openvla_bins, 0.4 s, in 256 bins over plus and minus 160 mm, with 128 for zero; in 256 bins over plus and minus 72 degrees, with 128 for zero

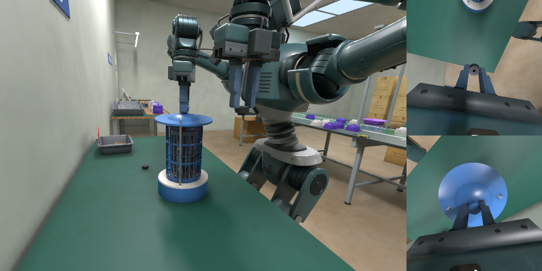R -55 -80 563, -5 97 22, -6 22 -97, 27. L 73 -63 364, -4 97 23, 92 -5 38, 23. Base. Camera 320, 4 -97 -24

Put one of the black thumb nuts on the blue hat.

128 128 128 128 128 128 96 128 128 128 128 128 128 0 128 128 128
